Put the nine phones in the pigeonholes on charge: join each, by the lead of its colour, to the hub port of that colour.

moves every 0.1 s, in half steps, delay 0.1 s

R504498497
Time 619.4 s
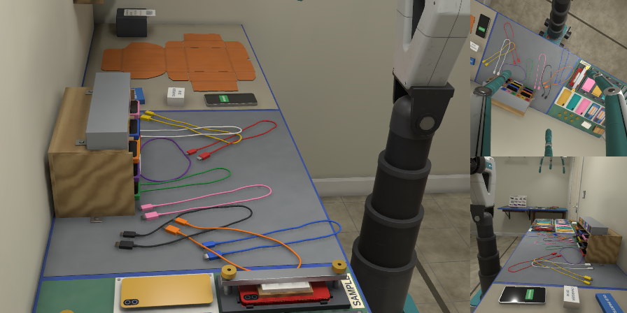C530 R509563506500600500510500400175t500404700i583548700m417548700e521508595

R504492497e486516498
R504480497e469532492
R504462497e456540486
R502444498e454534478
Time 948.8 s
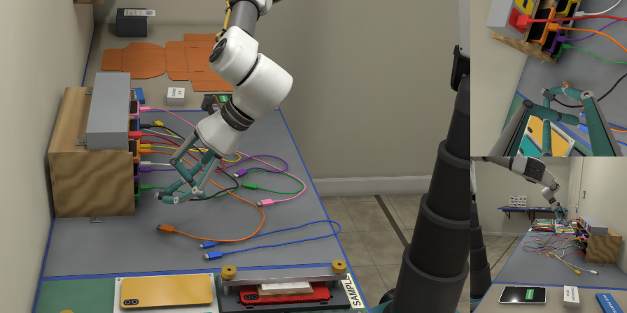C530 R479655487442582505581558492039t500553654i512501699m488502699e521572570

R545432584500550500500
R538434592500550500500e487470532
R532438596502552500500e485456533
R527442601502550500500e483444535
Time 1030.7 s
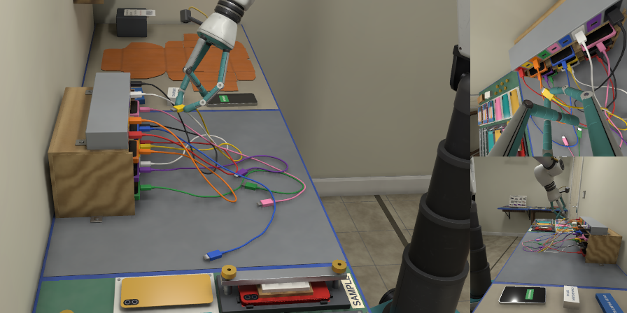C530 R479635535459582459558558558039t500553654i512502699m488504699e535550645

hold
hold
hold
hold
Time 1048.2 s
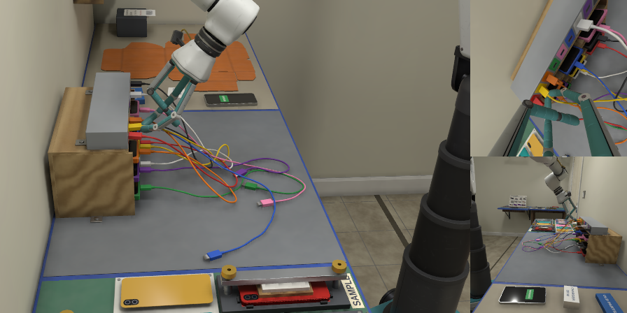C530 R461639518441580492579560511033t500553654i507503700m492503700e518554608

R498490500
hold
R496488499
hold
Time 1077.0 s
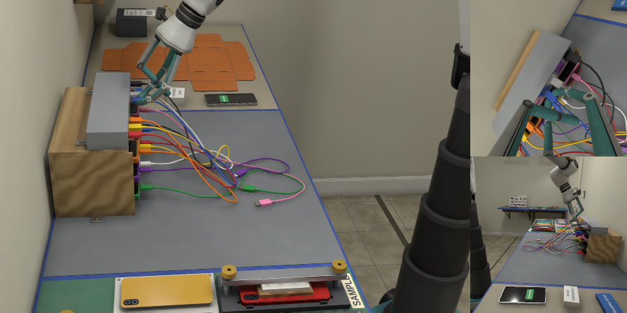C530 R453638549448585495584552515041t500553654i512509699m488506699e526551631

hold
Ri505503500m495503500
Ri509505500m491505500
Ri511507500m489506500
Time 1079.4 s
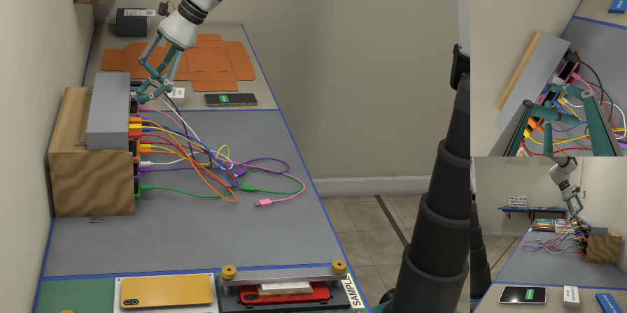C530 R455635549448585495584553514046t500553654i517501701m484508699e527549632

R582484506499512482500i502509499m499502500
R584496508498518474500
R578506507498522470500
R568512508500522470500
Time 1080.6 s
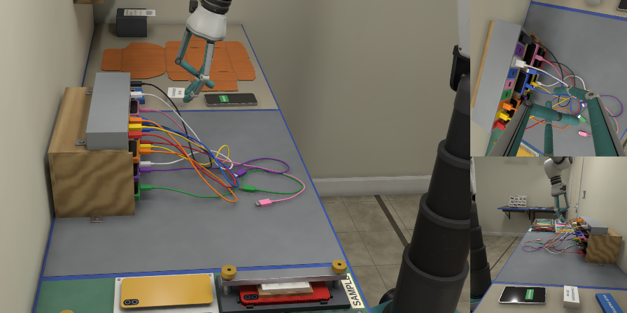C530 R478636551470596501595530497048t500553654i517509699m483510699e527549633

hold
hold
R498502498501502504500
R492508497501504510500
R485518494502508516500
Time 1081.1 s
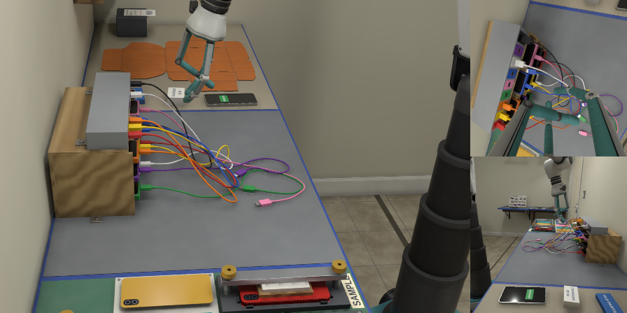C530 R478636551469595501595531496048t500553654i517509699m483510699e527549633

R477526493503510522500
R468534490502514528500e488508475
R462540489503516534500
R458544488504518538500
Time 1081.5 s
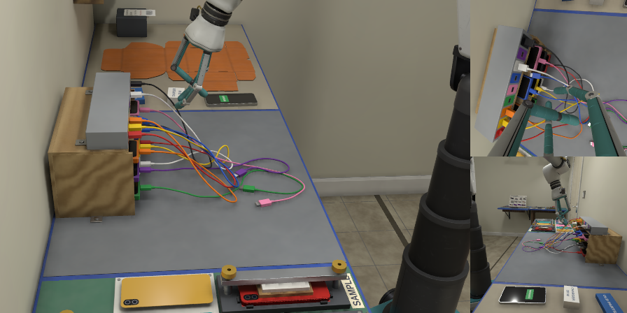C530 R473640551460592504591540492048t500553654i517509699m483510699e526550631

R456546488504518540500
R459542494503510534500
R466536501502502528500
R473528508501494520500
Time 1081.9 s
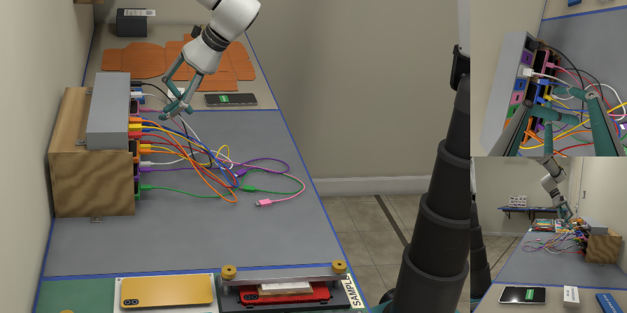C530 R465647550443582510580558486048t500553654i517510699m483510699e523554623

R480522515500488516500
R486520518502480512500
R490518518502474512500
R492516517500466512500
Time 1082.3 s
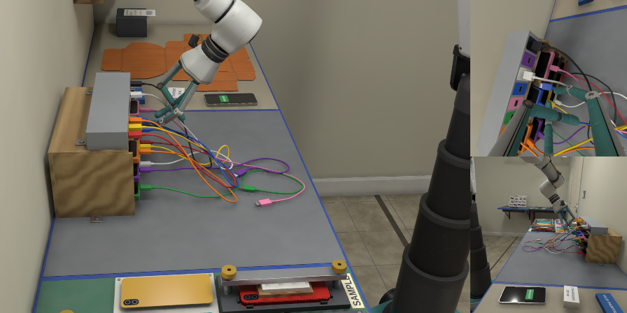C530 R461650552437578507577563491048t500553654i517510699m483510699e524555625

R494516517500462512500
R496514517500460512500
R500512516499462510500
R502510512499468508500
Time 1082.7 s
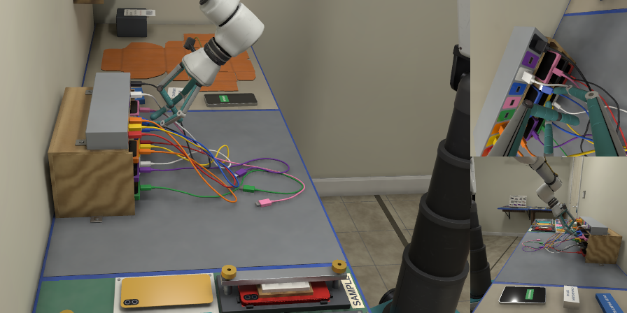C530 R460653554432573493573568507048t500553654i517509699m483510699e528556634

R501506508499476506500
R501504506499484506500
R501502504499490504500
hold
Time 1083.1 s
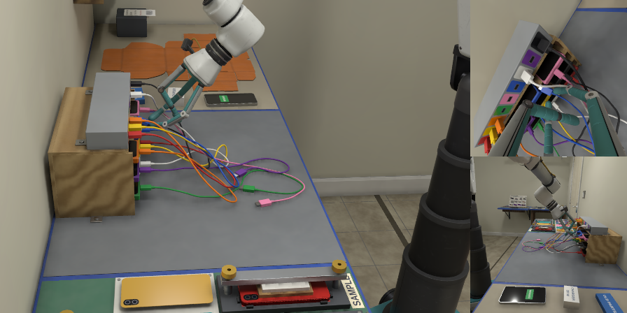C530 R459654554431571486570570514048t500553654i516509699m483510699e531556638

R502498502500496500500
R504498499500498500500
hold
hold
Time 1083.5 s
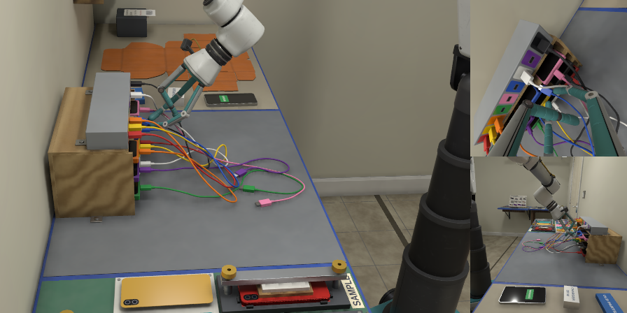C530 R459654555431571484569571516048t500553654i516509699m483510699e531556639

hold
R500500500501500504500e497498496
R498502500501502508500
R496504499502504512500
R492502497502504514500
R492502497502502514500
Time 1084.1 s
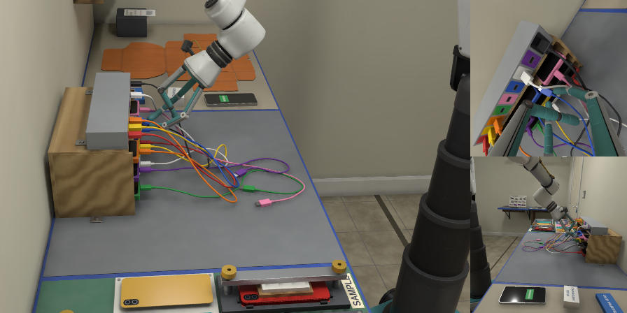C530 R458654555428568485566573516048t500553654i516509699m483510699e530556638

R490500497502500512500
R492500497499498508500
R492500497499496506500
R493500497
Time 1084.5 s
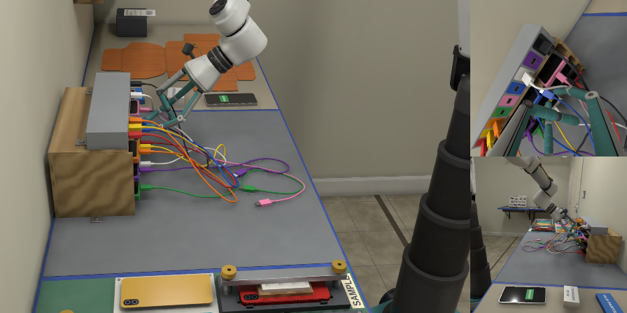C530 R456655554425564486562577516048t500553654i516509699m483510699e530558637

hold
R500498498500498502500
hold
hold
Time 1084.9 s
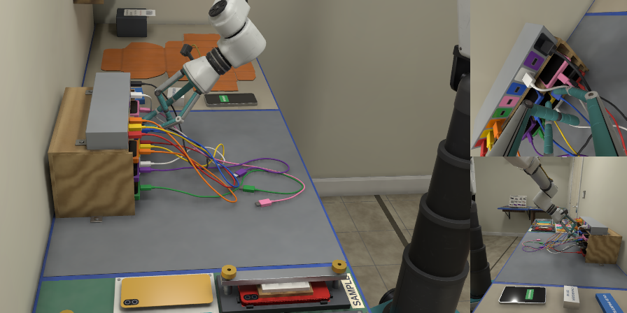C530 R455655554424563485561577516048t500553654i516509699m483510699e530558637

hold
hold
hold
hold
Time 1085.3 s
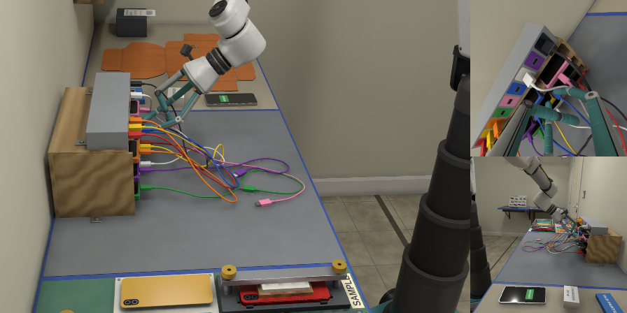C530 R455655554424563485561577517048t500553654i516509699m483510699e530558637

R502498500502502498500
R504500499505504491500
R506502499508506485500
R506506499511506480500
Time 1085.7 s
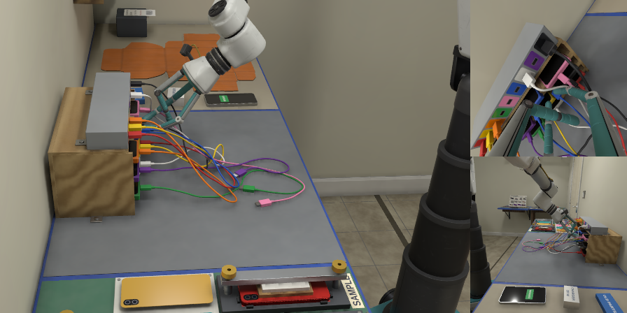C530 R456655554425565486563576517048t500553654i516509699m483510699e529557636

R504508501511506480500
R500510502510504482500
R498510500508504485500
R496508501504502489500
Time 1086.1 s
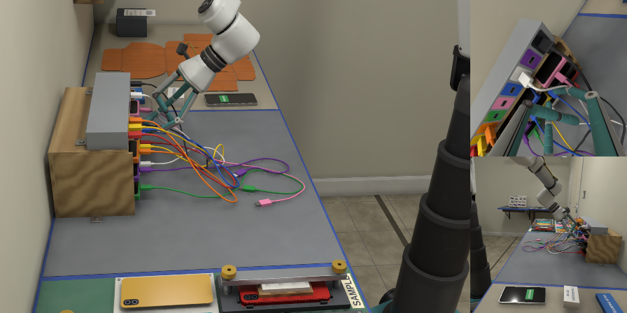C530 R456657555431572491570569519047t500553654i516508699m483510699e528556633

R498506500503502492500
R498504502
R500502500501500496500
hold
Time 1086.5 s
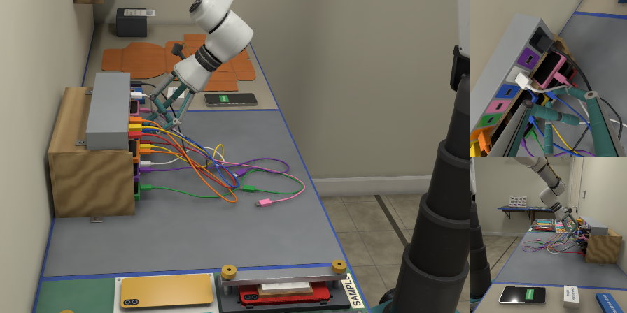C530 R456658555435576494574565520047t500553654i516508699m483510699e527556631

hold
hold
hold
R500502500500500502500
R500504500
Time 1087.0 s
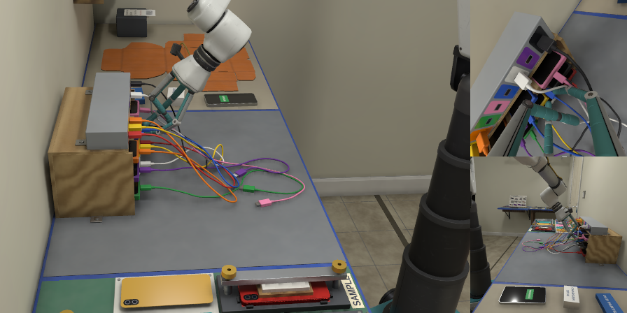C530 R456659555436576495574564520047t500553654i516508699m483510699e527556631

R500508500502500502500
R500510498504500501500
R498512498506500501500
R498512498506502501500
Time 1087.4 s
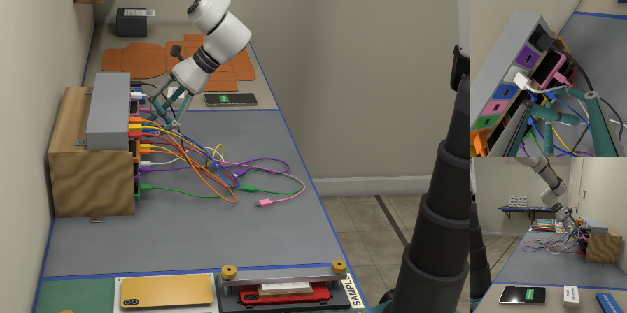C530 R455660555435576496574564521047t500553654i515508699m483510699e526557629

R496510499e491500481
R498506498502500502500e494498487
R498504498502500502500e497500492
Re500504498
